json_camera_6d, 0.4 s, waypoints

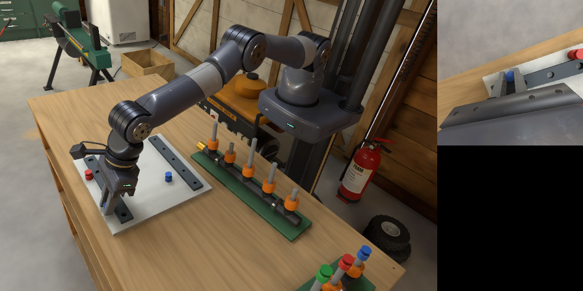R -257 140 689, -37 84 41, -55 -55 63, 19. Base. Camera 577, 10 -79 -60
{"arm": {"position": [-0.257, 0.140, 0.689], "rotation": [-0.749, -0.010, -0.662, -0.550, -0.549, 0.630], "gripper": 0.019}, "base": [0.000, 0.000, 0.000]}

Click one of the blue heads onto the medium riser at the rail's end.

{"arm": {"position": [-0.255, 0.128, 0.682], "rotation": [-0.749, -0.009, -0.662, -0.550, -0.549, 0.630], "gripper": 0.000}, "base": [0.000, 0.000, 0.000]}
